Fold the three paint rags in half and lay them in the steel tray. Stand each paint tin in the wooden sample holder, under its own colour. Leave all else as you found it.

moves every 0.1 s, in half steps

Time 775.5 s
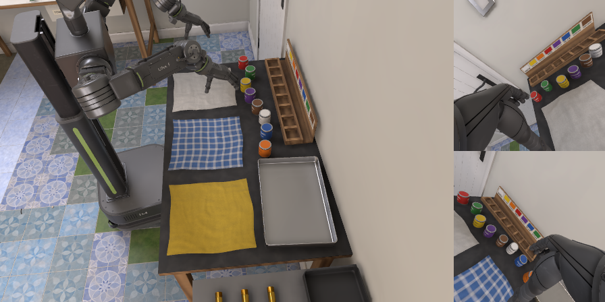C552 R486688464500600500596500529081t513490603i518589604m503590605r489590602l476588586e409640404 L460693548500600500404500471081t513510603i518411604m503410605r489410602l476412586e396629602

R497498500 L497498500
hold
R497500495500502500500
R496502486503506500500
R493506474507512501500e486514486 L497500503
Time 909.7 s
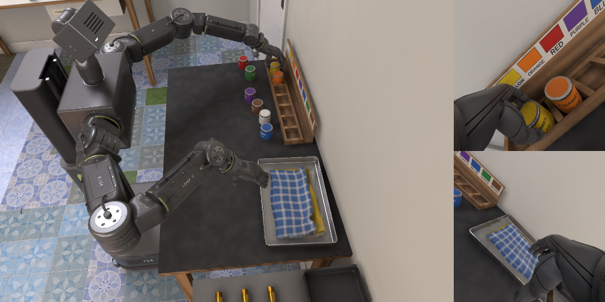C552 R507713383506600500600494508072t513497604i517582605m503582605r489582602l477582589e429667325 L544739554508600501401508492039t513487604i518434605m503436605r490442602l477440592e444680554

hold
hold
Lt500486498i499509499m501505499
L498502499t500495500i500503500m500502500
Lt500501500i500499500m500499500r500499500l500499500
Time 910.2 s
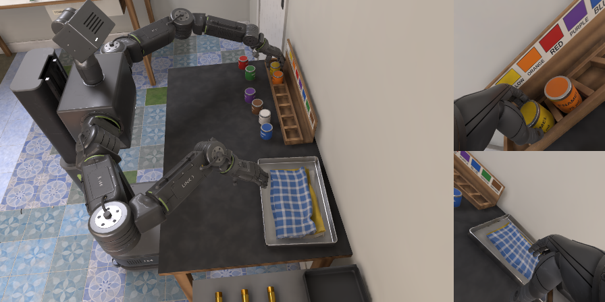C552 R507713383506600500600494508072t513497604i517582605m503582605r489582602l477582589e429667325 L544740554508600501401508492040t512487605i518434605m503436605r490442602l477440592e445680553

Lt500501500i500499500m500499500r500498500l500498500
Lt500502500i500498500m500498500r500497500l500497500
L497500500t500502500i500498500m500498500r500497500l500497500
Lt500506500i500495500m500494500r500493500l500493500
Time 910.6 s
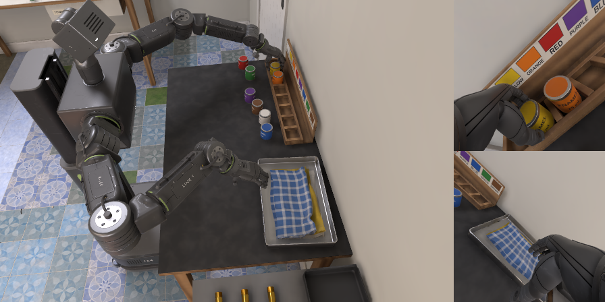C552 R507714383506600500600494508072t513497604i517582605m503582605r489582602l477582589e429667325 L544740554508600501401508492044t512489605i518431605m503434606r489439603l477438592e445680553

Lt500510500i500490500m500489500r500484500l500484499
Lm501490500r500484500l500485498
Li500496500
Li500499500
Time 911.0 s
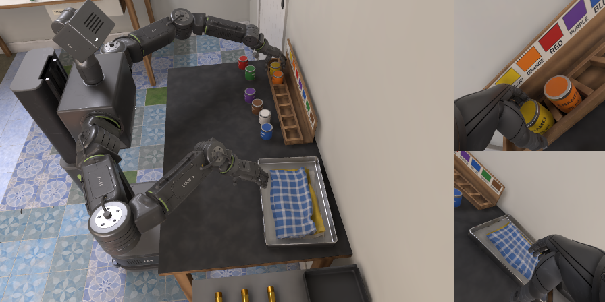C552 R507713383506600500600494508072t513497604i517582605m503582605r489582602l477582589e429667325 L544740554508600501401508492063t512499605i518422605m503423606r489423603l477423591e445680553

hold
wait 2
L497486500
L496472499
L494450501
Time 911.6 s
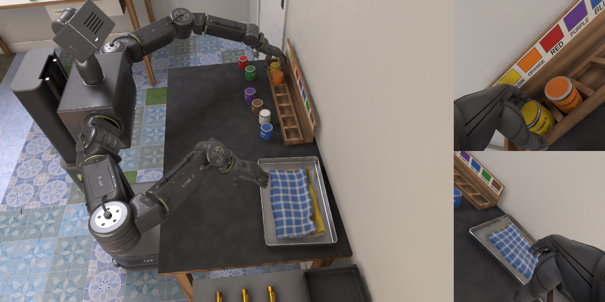C552 R507714383506600500600494508072t513497604i517582605m503582605r489582602l477582589e429667325 L544739554508600501401508492065t512499605i518422606m504423606r489422603l478424591e444679554

L486436504
L463436517
L440442529500498500500
L419458540500494500500e425468557
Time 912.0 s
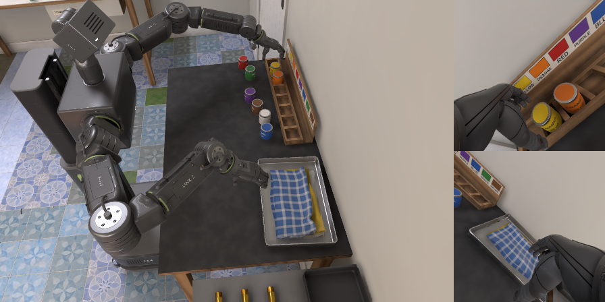C552 R507714383506600500600494508072t513497604i517582605m503582605r489582602l477582589e429667325 L540729556509600501401509492065t512499605i518422606m504423606r489422603l478424591e439675558

L408472543500494500500
L401486546500492500500
L401498546500492500500
L401510546500492500500
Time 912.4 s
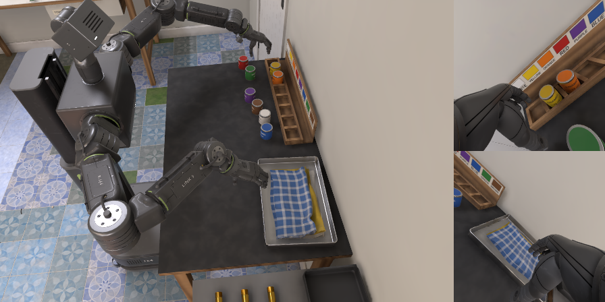C552 R507713383506600500600494508072t513497604i517582605m503582605r489582602l477582589e429666325 L525725563509600502401509488065t512499605i518422606m504423606r489422603l478424591e424672568

L404524545499494502500
L415540541499494502500
L429554533
L451562522
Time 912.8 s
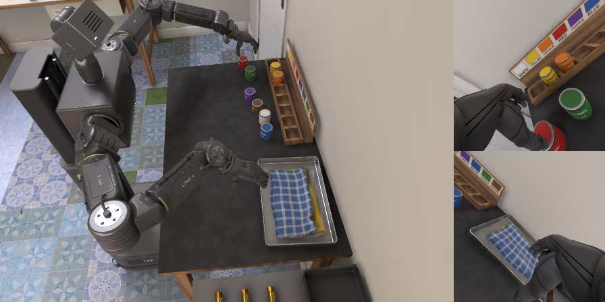C552 R507713383506600500600494508072t513497604i517582605m503582605r489582602l477582589e429666325 L511731570509600502402509485065t512499605i518422606m504423606r489422603l478424591e411675573

L473562511
L486552504
L494538501
L496522499
